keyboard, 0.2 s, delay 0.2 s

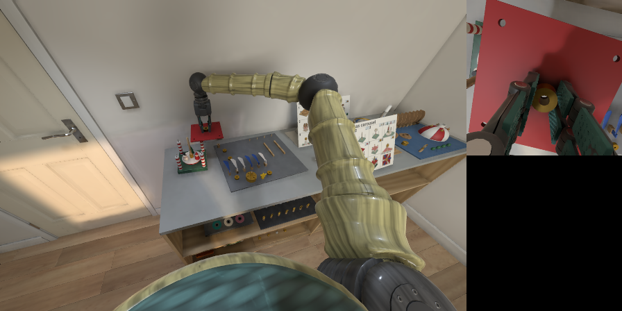R -151 462 730, 1 100 -1, 98 -1 18, 25. Base. Head -21 42. Camera 1488, 0 68 74, 100 0 0

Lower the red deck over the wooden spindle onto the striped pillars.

> a22 s10 x8
